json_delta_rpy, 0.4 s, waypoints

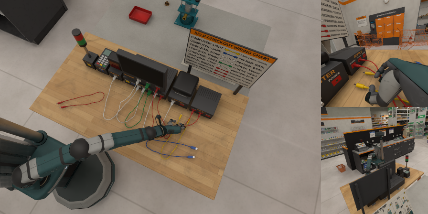R 623 623 884, -1 74 -67, 100 1 0, 13, tips 17 27 107, 18 66 107, 7 44 74. Base. Camera 673 266 2088, -15 31 -94, 90 43 0

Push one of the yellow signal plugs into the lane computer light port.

{"arm": {"position": {"x": 0.6, "y": 35.9, "z": -13.6}, "rotation": {"roll": 0.0, "pitch": 0.0, "yaw": 1.7}, "thumb": {"thumb_x": 0.7, "thumb_y": -0.1, "thumb_z": 0.0}, "index": {"index_x": 0.0, "index_y": 0.1, "index_z": 0.1}, "middle": {"middle_x": 0.0, "middle_y": 0.1, "middle_z": 0.0}}}
